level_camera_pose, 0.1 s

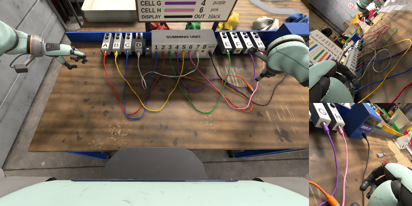R 440 434 335, 0 100 0, 91 0 41, 14, tips 14 21 91, 14 58 92, 5 36 62. L -282 384 359, 28 96 8, -91 30 -28, 14, tips 14 -21 91, 14 -58 92, 5 -37 62. Base. Head 0 57. Camera 528, 0 89 46, 100 0 0
R610608334500600500591500541014t500500500i500500500m500500500 L429596340528596508409530472014t500500500i500500500m500500500 B500500500 E500500

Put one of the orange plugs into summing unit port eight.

R611617335500600500591500541014m500500499 Li500499500
